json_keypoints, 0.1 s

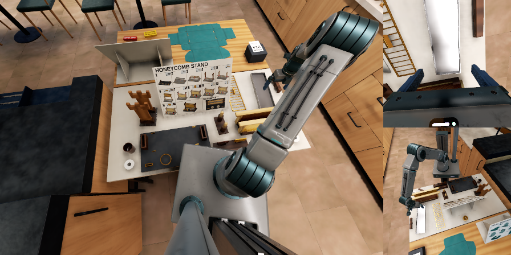R 597 -246 934, 0 0 -100, 17 -99 0, 110. Base. Head 8 66. Camera -18 158 1598, 40 6 -91, 14 -99 0
{"arm": {"points": [597.1, -246.8, 1053.7, 586.1, -182.3, 933.9, 608.2, -310.4, 933.5]}, "base": [0.0, 0.0, 0.000], "head": [0.139, 1.151]}

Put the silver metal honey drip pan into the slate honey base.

{"arm": {"points": [595.9, -245.7, 1026.3, 585.0, -181.4, 906.4, 607.1, -309.5, 906.1]}, "head": [0.137, 1.148]}
